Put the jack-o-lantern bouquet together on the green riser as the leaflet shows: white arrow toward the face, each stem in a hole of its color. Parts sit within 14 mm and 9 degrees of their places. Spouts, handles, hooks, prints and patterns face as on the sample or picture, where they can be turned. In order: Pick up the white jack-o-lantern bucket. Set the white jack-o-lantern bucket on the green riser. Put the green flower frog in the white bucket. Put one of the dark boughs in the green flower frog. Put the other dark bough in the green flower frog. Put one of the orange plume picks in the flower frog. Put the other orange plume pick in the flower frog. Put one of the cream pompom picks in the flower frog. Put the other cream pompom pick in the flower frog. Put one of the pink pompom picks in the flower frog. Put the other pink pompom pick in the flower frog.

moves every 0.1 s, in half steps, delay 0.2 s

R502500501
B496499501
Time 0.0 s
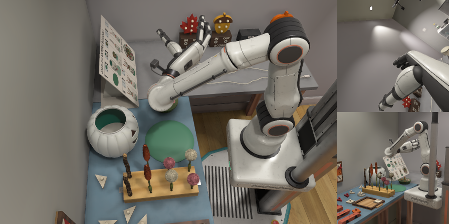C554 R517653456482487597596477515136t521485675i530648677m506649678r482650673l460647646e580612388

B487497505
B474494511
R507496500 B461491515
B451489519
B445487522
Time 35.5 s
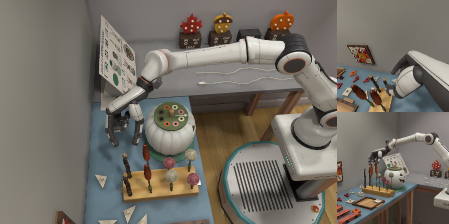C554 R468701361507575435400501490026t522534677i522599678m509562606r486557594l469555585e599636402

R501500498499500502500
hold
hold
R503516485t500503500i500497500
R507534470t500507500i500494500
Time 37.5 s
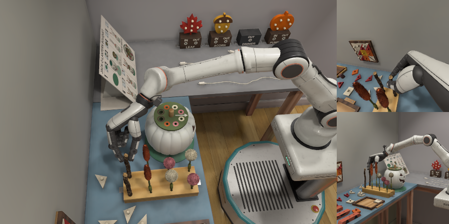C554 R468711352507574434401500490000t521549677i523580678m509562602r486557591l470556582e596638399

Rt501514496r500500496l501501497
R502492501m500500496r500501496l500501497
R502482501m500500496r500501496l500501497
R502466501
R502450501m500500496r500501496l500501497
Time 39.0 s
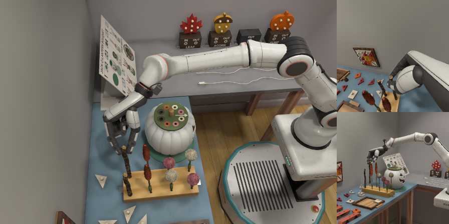C554 R468697352507574434401500490001t521550677i523580678m509564590r486560579l469559572e598636399

R527424574498512496500
R526430569499514494500
R526430566499514494500
R526430566499512494500
R529432568499512494500
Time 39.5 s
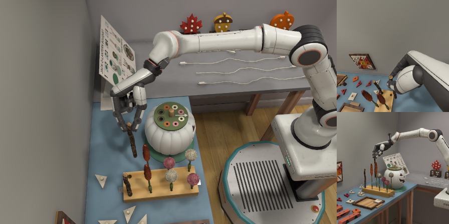C554 R473682367502573432400504501001t521550677i523580678m509564590r486560580l469559572e607628403

R532434568499512494500
R534434569498510496500
R534436572499510494500
R537442574500512493500
R540450574500512493500
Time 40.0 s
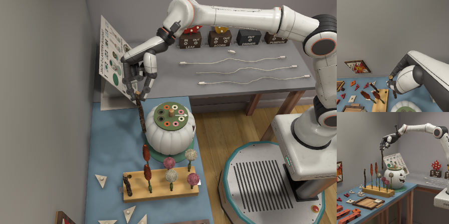C554 R480664386497572431401507512001t521550677i523580678m509564590r486560580l469559572e616622407

R538470563500512493500
R530492547500510490500
R520506524500506493500
R509508509501502496500
hold
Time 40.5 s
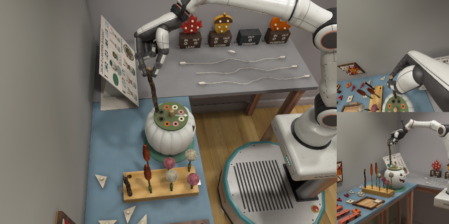C554 R489656402494572431404514523001t521550677i523580678m509564590r486560579l469559572e624618410

hold
hold
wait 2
R504498498
hold
hold
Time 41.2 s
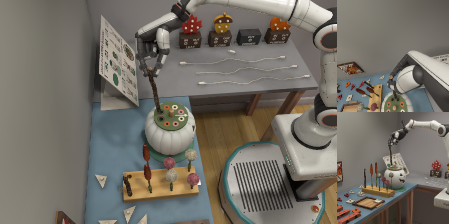C554 R489657402495572431404515524001t521550677i523580678m509564590r486560580l469559572e624618410

hold
R510506510
R516514519
R514516515
R508514503
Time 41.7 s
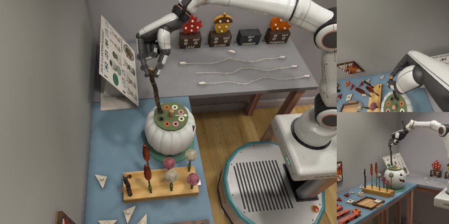C554 R490658403495572431404515524001t521550677i523580678m509564590r486560580l469559572e625618410

R504516498
R506518499
R508522499
R508522499
R507518498
